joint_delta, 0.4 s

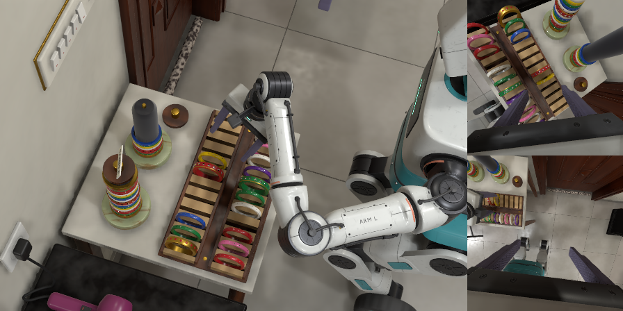R joints 150 13 -116 60 145 -113 45, 408 -109 397, 0 0 -100, 0 -100 0, 128. L joints 96 41 -76 102 81 -102 -51, 517 202 129, 27 7 -96, 91 -33 23, 87. Torso joints 216. Base. Camera 337 941 1531, 10 -45 -89, -94 -33 6

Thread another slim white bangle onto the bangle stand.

R500497500493500496498500 L420614575547674560631500 T498 B500500500
